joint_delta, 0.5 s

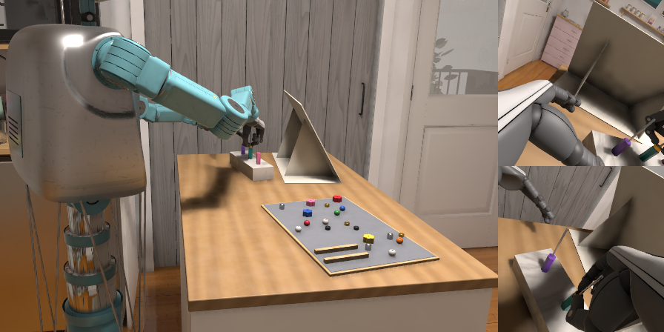R joints 63 5 -60 66 35 -64 42, 600 27 88, -5 16 -99, 97 23 -1, 2, tips 18 33 107, 18 57 108, 6 44 68. L joints 52 15 2 35 78 -67 -6, 635 193 94, -8 -92 -37, -99 4 12, 96, tips 15 12 123, 21 -106 124, 4 -106 125. Torso joints 382. Base. Camera -360 -1256 463, 57 77 -27, 81 -59 2

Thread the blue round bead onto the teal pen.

R500500500500500500500512t500493501i499510500m500499504 L500500500501500500500500t500500500 B500500500
